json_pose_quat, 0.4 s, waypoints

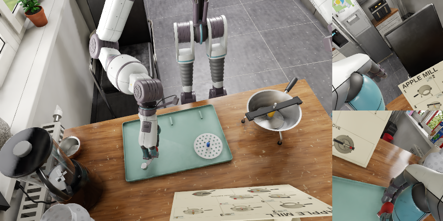R 547 -290 830, 0 -1 -100, 95 -32 0, 19, tips 22 39 152, 34 78 154, 9 79 154. L 770 184 1174, 0 0 -100, -100 0 0, 119, tips 22 14 152, 30 -130 154, 6 -130 154. Camera 962 -180 1645, -59 -5 -81, 8 99 -12
{"right": {"position": [0.547, -0.290, 0.830], "rotation": [0.002, 0.814, 0.581, -0.004], "gripper": 0.019, "thumb": [0.022, 0.039, 0.152], "index": [0.034, 0.078, 0.154], "middle": [0.009, 0.079, 0.154]}, "left": {"position": [0.770, 0.184, 1.174], "rotation": [0.000, 0.707, -0.708, 0.000], "gripper": 0.119, "thumb": [0.022, 0.014, 0.152], "index": [0.030, -0.130, 0.154], "middle": [0.006, -0.130, 0.154]}}

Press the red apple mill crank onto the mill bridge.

{"right": {"position": [0.526, -0.276, 0.831], "rotation": [0.000, 0.716, 0.698, -0.002], "gripper": 0.005, "thumb": [0.022, 0.058, 0.146], "index": [0.032, 0.069, 0.151], "middle": [0.008, 0.068, 0.150]}, "left": {"position": [0.770, 0.184, 1.175], "rotation": [0.000, 0.707, -0.707, 0.003]}}
